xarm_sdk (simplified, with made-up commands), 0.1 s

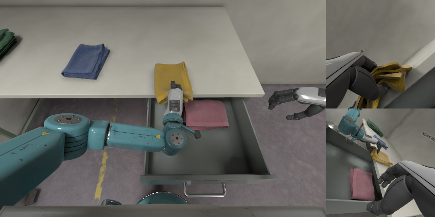R 418 -383 878, 13 20 -97, 52 82 24, 50, tips 15 15 125, 21 79 125, 4 80 125. L 540 -48 819, 79 -1 -61, -61 1 -80, 10, tips 16 -37 122, 21 -61 124, 4 -64 124. Base. Head 0 57. Camera 160 0 1294, 54 0 -84, 0 -100 0
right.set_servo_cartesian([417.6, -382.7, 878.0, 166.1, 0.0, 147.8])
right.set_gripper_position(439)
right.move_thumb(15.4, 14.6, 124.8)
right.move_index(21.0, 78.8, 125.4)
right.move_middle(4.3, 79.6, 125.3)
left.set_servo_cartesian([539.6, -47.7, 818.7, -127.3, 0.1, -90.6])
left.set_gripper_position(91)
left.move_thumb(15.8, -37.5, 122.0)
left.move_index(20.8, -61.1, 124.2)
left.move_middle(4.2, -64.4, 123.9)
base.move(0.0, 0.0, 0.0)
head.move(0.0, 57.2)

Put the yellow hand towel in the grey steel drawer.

right.set_gripper_position(443)
right.move_thumb(15.5, 14.3, 124.8)
right.move_index(21.0, 79.0, 125.4)
right.move_middle(4.3, 79.8, 125.4)
left.set_servo_cartesian([539.6, -47.7, 819.7, -127.3, 0.1, -90.6])
left.set_gripper_position(0)
left.move_thumb(18.6, -59.9, 112.1)
left.move_index(19.8, -45.1, 118.2)
left.move_middle(4.2, -56.8, 121.2)
base.move(0.0, 0.2, 0.0)
